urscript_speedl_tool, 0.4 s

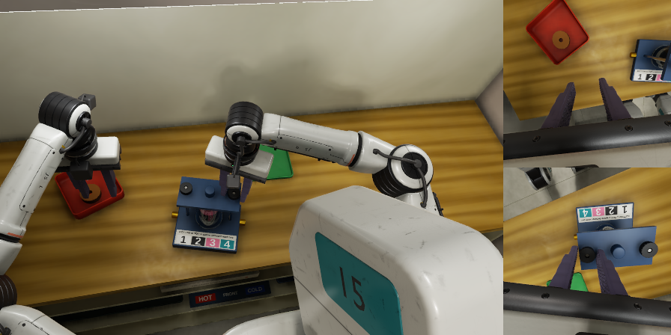R 48 817 438, 0 100 0, -95 0 30, 35. L -244 792 413, 0 100 0, 99 0 12, 45. Camera 990, 9 85 53, 99 -11 0

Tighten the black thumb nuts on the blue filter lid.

speedl(in_tool([0.000, 0.000, 0.001, 0.00, 0.00, -2.13]), a=5) # right
rq_move(185) # right
speedl(in_tool([0.000, 0.000, 0.000, 0.00, 0.00, 0.00]), a=5) # left
rq_move(165) # left
